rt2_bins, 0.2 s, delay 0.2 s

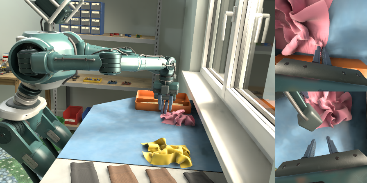R 589 -36 832, 4 1 -100, 98 -18 4, 36. L 593 116 754, 0 -1 -100, -99 13 0, 6. Base. Camera 520 -1227 1242, -5 96 -28, 100 7 6

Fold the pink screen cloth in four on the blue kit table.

0 128 128 128 128 128 128 170 127 128 127 128 128 128 252 128 128 128
